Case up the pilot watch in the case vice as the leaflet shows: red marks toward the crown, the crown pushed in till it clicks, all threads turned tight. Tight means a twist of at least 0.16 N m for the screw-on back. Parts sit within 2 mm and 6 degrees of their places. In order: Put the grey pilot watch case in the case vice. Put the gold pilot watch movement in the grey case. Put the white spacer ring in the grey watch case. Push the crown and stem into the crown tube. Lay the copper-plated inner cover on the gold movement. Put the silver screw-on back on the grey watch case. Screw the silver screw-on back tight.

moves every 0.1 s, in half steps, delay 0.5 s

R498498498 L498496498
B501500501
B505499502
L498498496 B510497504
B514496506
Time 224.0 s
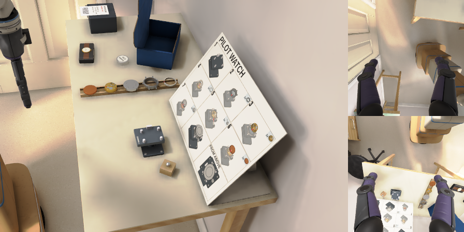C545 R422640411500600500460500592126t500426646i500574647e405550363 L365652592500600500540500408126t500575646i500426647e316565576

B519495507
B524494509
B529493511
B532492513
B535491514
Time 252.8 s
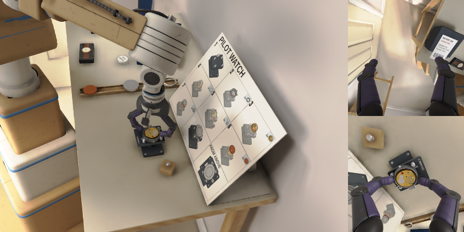C545 R499694424500600500404500526049t500467630i500533631e501588382 L412652623500600500560500420126t500575646i500426647e368565596

R518492609500572500500e528502607
R518496609502572500500
R520496610502574500500
R518496607502574500500
R517498605500572500500
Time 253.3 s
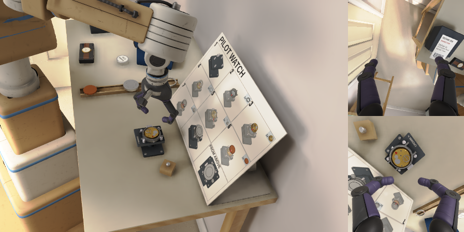C545 R502687437500600500417500555048t500467630i500532631e504586390 L412652623500600500560500420126t500575646i500426647e368565596

R519498602500568500500
R516498597502564500500
R515500585502560498500
R513506573502554498500
R512514561502546498500
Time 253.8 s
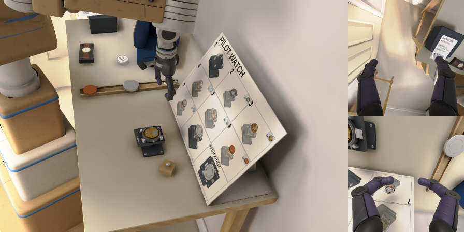C545 R507687465500600500468500595048t500467630i500532631e508589417 L412652624500600500560500420126t500575646i500426647e368565596

R508522549502538498500
R506530530502530498500
R504530514502520498500
R500526502502512500500
R500516498502506500500
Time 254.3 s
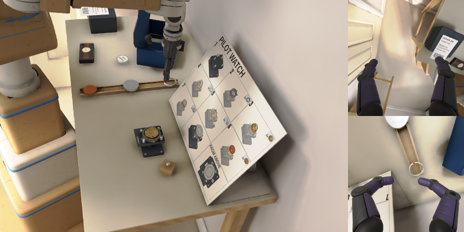C545 R512688487499600499518501598048t500467630i500532631e503594440 L412652624500600500560500420126t500575646i500426647e368565596

R499506494500502498500
hold
hold
hold
hold
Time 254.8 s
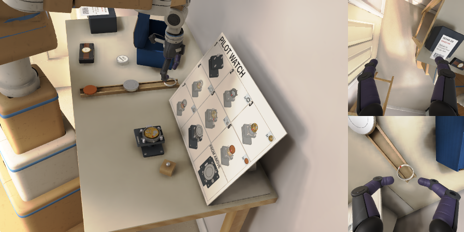C545 R513696496499600500542500591048t500467630i500532631e496600451 L412652624500600500560500420126t500575646i500426647e368565596

hold
R497498492
hold
hold
R497496494
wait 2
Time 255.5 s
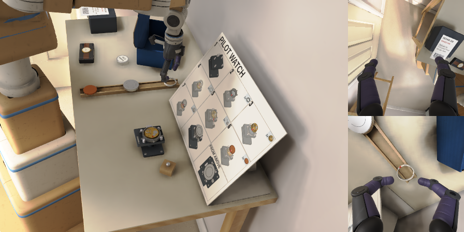C545 R513696495500600500543500590048t500467630i500532631e495600451 L412652624500600500560500420126t500575646i500426647e368565596

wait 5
R498498496500514500500
R499498496500528500500
R499498496500538502500
R498496496502540502500
R495498495502532500500
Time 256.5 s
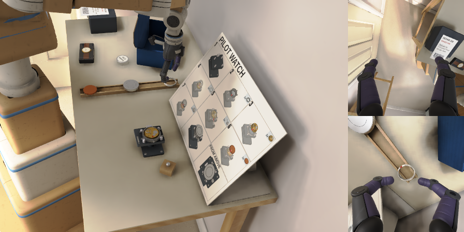C545 R513696495500600500543500590048t500467630i500532631e496600451 L412652624500600500560500420126t500575646i500426647e368565596

R497498494500522500500
R498498496500512500500
hold
hold
R499496494
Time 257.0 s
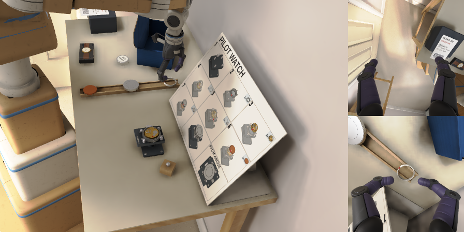C545 R513696495499600500563500578048t500467630i500532631e495602451 L412652624500600500560500420126t500575646i500426647e368565596

hold
hold
hold
hold
hold
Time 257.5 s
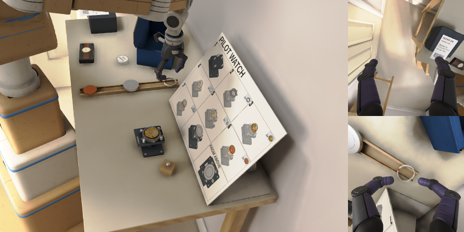C545 R513697495500600500571500570048t500467630i500532631e495602451 L412652624500600500560500420126t500575646i500426647e368565596

hold
R498508496
R498520496
R498526496
R496524497
R497520494
R497514494
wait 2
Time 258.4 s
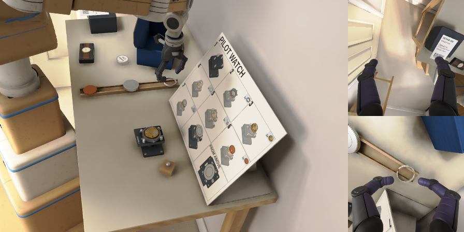C545 R513698495500600500571500570048t500467630i500532631e494604452 L412652624500600500560500420126t500575646i500426647e368565596

hold
hold
Rt500504500i500495500
hold
Ri500495500
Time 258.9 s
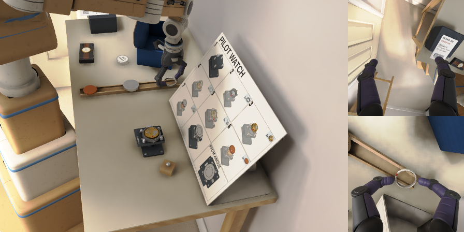C545 R513704495500600500571500570048t500467630i500532631e491607454 L412652624500600500560500420126t500575646i500426647e368565596

Rt500502500i500499500
Rt500504499i500496499
Rt500505499i500495498
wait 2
R497478494500496500500
R497456492500490500500
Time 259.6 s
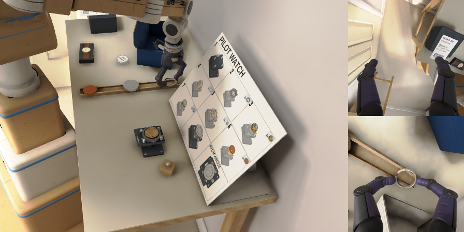C545 R513704495500600500571500570040t500471630i500528631e491607454 L412652624500600500560500420126t500575646i500426647e368565596

R496434482500476500500e538454467
R491422465500460500500
R483432434500446500500
R480452406500438502500
R478474388498436502500
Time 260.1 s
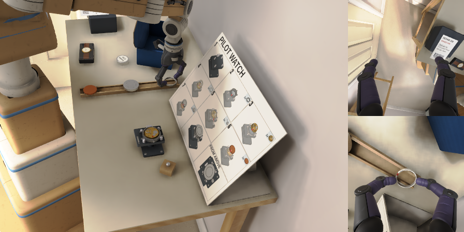C545 R513704495500600500571500570039t500472630i500528630e492606453 L412652624500600500560500420126t500575646i500426647e368565596

R477490384498436502500
R477498380498434502500
R477500380498434502500e505486399
R475498382498436500500e498484404
R476498390498438500500e490486408
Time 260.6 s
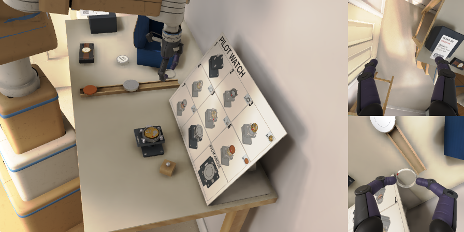C545 R511688486501600501544499590038t500472630i500528630e504595434 L412652624500600500560500420126t500575646i500426647e368565596

R479500396498442502500e484488409
R482500406500448502500e479488416
R484502419500456500500
R485504429498462500500
R487508443498468500500
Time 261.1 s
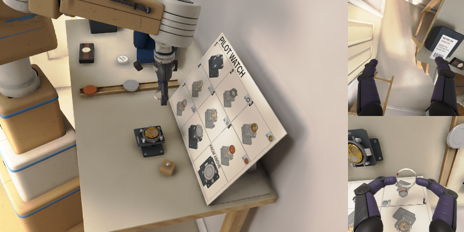C545 R505686453501600501481500598038t500472630i500528630e508591406 L412652624500600500560500420126t500575646i500426647e368565596

R490512453498474500500
R492516471500484500500
R496518486500490500500
R498512496
hold
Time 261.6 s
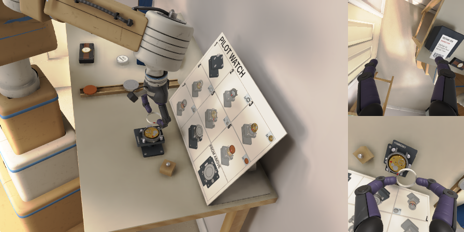C545 R501686430500600501440500580038t500472630i500528630e502588384 L412652623500600500560500420126t500575646i500426647e368565596

hold
R498498498
hold
hold
hold
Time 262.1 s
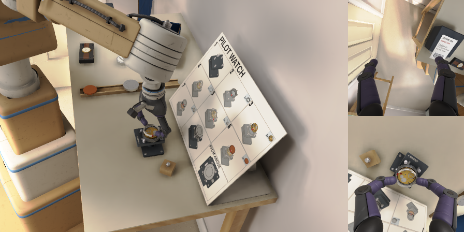C545 R499691423500600500429500570038t500472630i500528630e499589379 L412652623500600500560500420126t500575646i500426647e368565596

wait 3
R498500500500498500500
R500504500500496500500
R500506500
R498508498
R498508498
R498506498
R498506498
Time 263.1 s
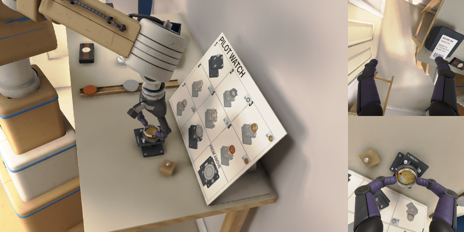C545 R499691423500600500428500570038t500472630i500528630e499589379 L412652623500600500560500420126t500575646i500426647e368565596

R498504498
R498502498
Ri500496499
Rt500501500i500499500
Rt500499500i500501500
